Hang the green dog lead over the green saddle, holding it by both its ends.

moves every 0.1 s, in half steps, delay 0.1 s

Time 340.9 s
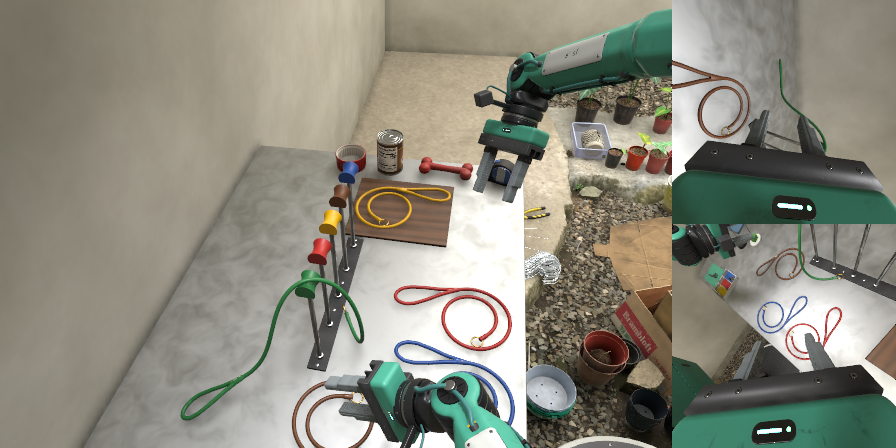C543 R559662424464577448447529580060e611570381 L487690345422550537463415537042e554631239

L501498502
R504500502 L498498504
hold
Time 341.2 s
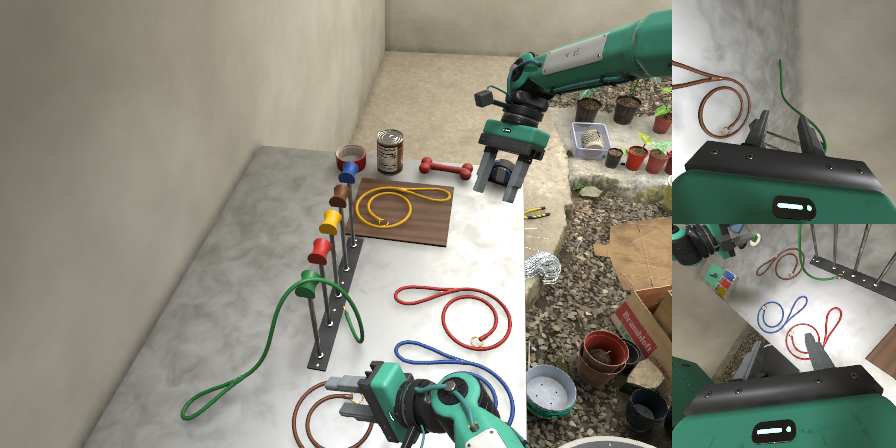C543 R559662424464577448447529580060e611570381 L486690345422550537463415537042e554631240

hold
hold
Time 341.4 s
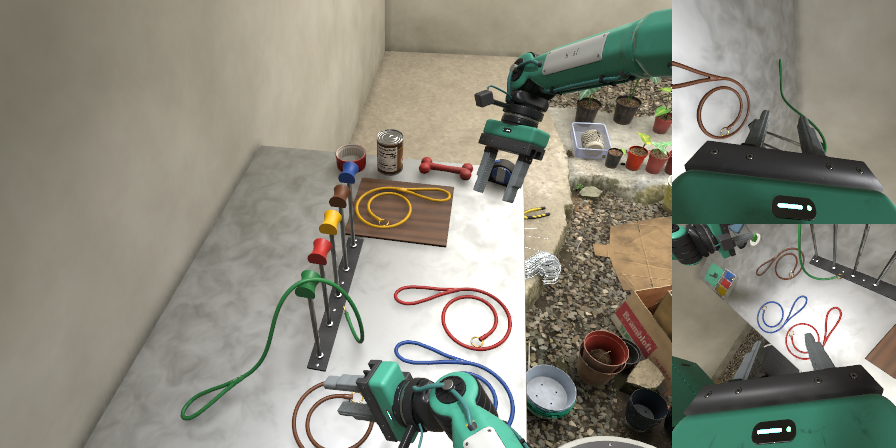C543 R559662425464577448447529580060e611570381 L486690345422550537463415537042e554631240

hold
hold
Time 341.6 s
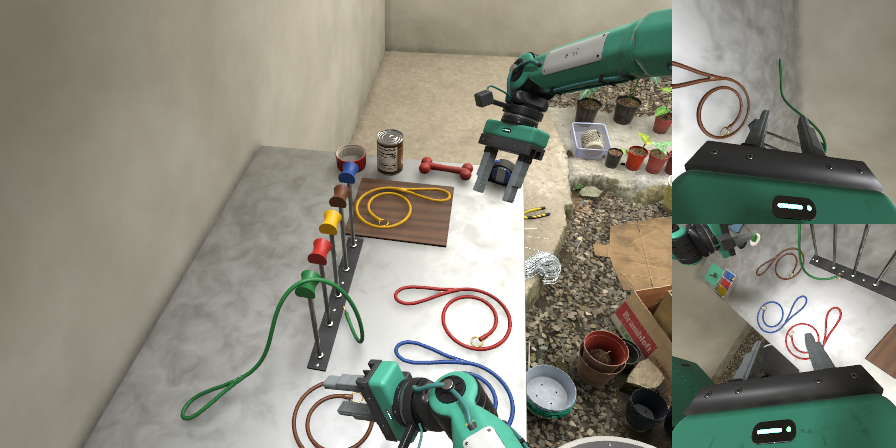C543 R559662425464577448447529580060e611570381 L486690345422550537463415537042e554631240

hold
hold
